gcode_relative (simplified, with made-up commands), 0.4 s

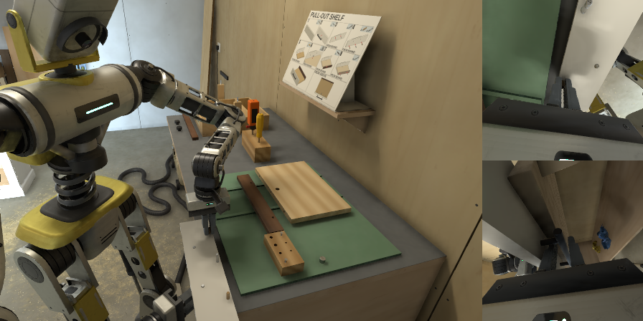R 354 -25 792, 36 93 0, 0 0 -100, 22. L 300 119 851, 0 0 -100, -77 -63 0, 6. Base. Camera 615 -460 1431, -32 82 -48, 93 37 2

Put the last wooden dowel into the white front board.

T1 G91 G1 X-3.5 Y-3.4 Z0.1 A0.0 B0.0 C0.0 S21.8
T2 G91 G1 X0.0 Y0.0 Z0.0 A0.0 B0.0 C0.0 S0.1
